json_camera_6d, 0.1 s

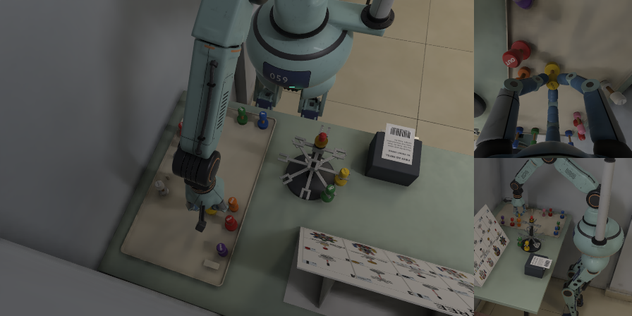R -73 116 877, 2 42 91, -84 -48 24, 18, tips 0 -17 146, 14 8 146, -15 9 146. Base. Camera 1677, -7 -45 -89
{"arm": {"position": [-0.073, 0.116, 0.877], "rotation": [-0.536, 0.769, -0.348, -0.844, -0.479, 0.241], "gripper": 0.018, "thumb": [0.000, -0.017, 0.146], "index": [0.014, 0.008, 0.146], "middle": [-0.015, 0.009, 0.146]}, "base": [0.000, 0.000, 0.000]}

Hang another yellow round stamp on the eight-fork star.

{"arm": {"position": [-0.073, 0.114, 0.873], "rotation": [-0.536, 0.769, -0.349, -0.844, -0.479, 0.241], "gripper": 0.003, "thumb": [0.000, -0.010, 0.143], "index": [0.006, 0.003, 0.142], "middle": [-0.008, 0.005, 0.143]}, "base": [0.000, 0.000, 0.000]}
